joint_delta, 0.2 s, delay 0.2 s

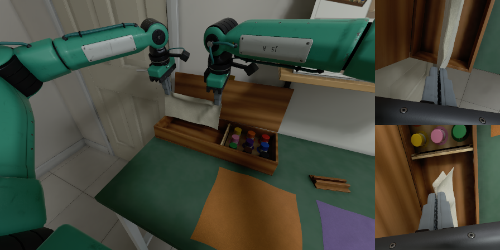R joints 120 -2 -102 70 -71 85 -19, 627 118 214, 24 -1 -97, -97 4 -24, 2. L joints 122 51 -106 93 102 -88 -53, 640 325 213, 23 -2 -97, -97 6 -23, 2. Torso joints 456. Base. Head 22 36. Camera 136 35 463, 75 30 -59, 38 -93 0

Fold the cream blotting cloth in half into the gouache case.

R472478476418458473444499 L469455489427468566474498 B500500500
